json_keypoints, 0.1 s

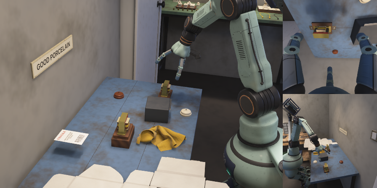R 251 -420 982, 33 -11 -94, 68 72 16, 142, tips 0 -82 146, 71 41 146, -71 41 147. Base. Camera 470 1128 1642, -4 -89 -46, -100 3 3
{"arm": {"points": [211.9, -407.6, 1094.3, 195.7, -478.2, 969.0, 306.2, -362.3, 994.2], "thumb": [0.0, -82.1, 146.5], "index": [71.2, 40.8, 146.5], "middle": [-70.9, 40.7, 146.7]}, "base": [0.0, 0.0, 0.000]}

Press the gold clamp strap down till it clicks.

{"arm": {"points": [200.7, -387.8, 1097.5, 184.3, -457.8, 971.8, 294.6, -341.8, 997.4], "thumb": [0.0, -82.4, 146.5], "index": [71.4, 41.1, 146.5], "middle": [-71.2, 41.0, 146.8]}, "base": [-0.1, -0.2, 0.000]}
